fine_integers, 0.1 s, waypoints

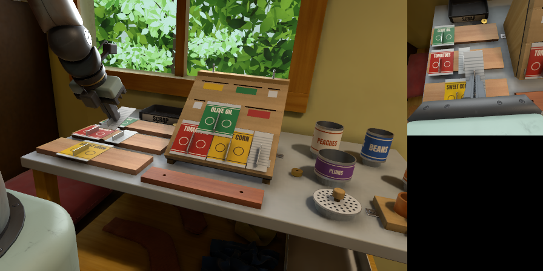R 541 164 113, 57 0 -82, 1 -100 0, 2. Base. Camera -46 -257 326, 90 27 -34, 31 -95 6
54055,16447,11261,-29997,-140,-9312,174,0,0,0

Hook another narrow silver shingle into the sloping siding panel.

56104,9576,12909,-29379,-68,-11118,0,46,-4,1
